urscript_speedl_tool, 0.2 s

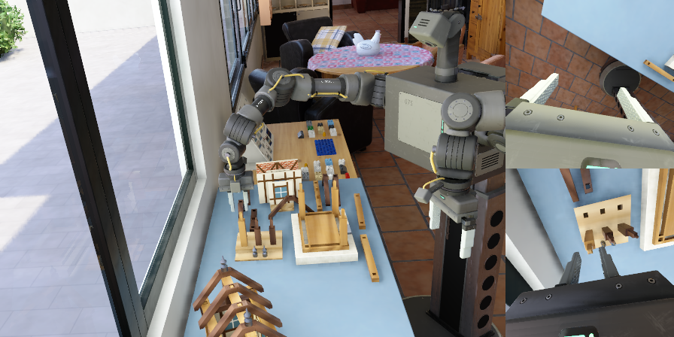R -121 806 1432, 0 100 0, 100 0 -3, 34. L 376 643 927, 0 100 0, -21 0 98, 110. Base. Camera 978, -4 42 91, 100 10 0

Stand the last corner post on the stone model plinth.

speedl(in_tool([0.003, 0.002, 0.077, 0.02, 0.04, 0.09]), a=5) # right
rq_move(176) # right
speedl(in_tool([0.000, 0.000, 0.000, 0.00, 0.00, 0.00]), a=5) # left
rq_move(0) # left
set_base([0.000, 0.000, 0.00])
